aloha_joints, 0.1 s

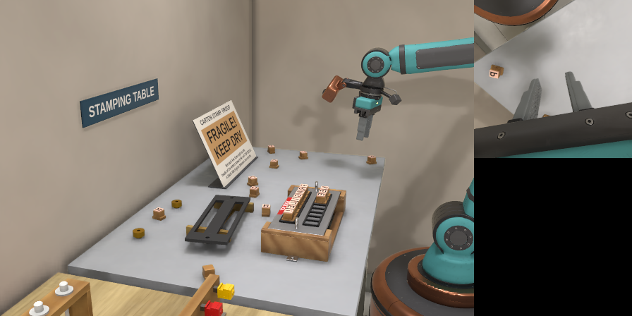R joints 18 -32 130 -1 75 15, 344 -94 135, 11 -5 -99, 54 84 2, 37. Camera 715 1428 527, 1 -96 -29, -100 -1 -1
[0.312, -0.559, 2.270, -0.012, 1.315, 0.265, 0.33]

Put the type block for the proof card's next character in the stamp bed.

[0.523, -0.536, 2.284, -0.018, 1.342, 0.369, 0.33]
